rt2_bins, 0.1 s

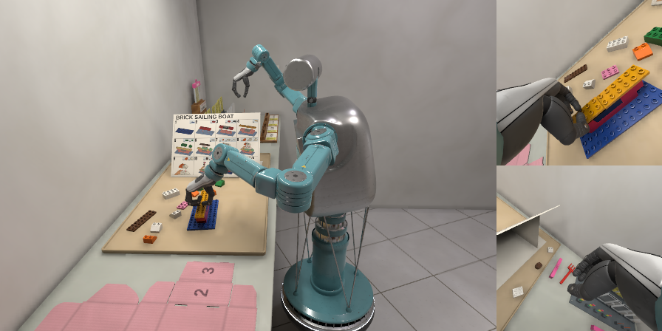R 426 -349 324, -1 0 -100, 99 -14 -1, 16, tips 15 31 124, 21 63 125, 4 62 125. L 513 332 66, 0 0 -100, -99 -10 0, 0, tips 18 -36 105, 19 -57 107, 6 -43 73. Base. Camera 241 1240 617, 10 -91 -40, -100 -8 -5

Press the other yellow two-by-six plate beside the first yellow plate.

0 128 128 128 128 128 128 211 128 128 128 128 128 128 128 128 128 128 128 125 128 128 128 255 128 128 126 128 131 126 129 128 127 128 128 128
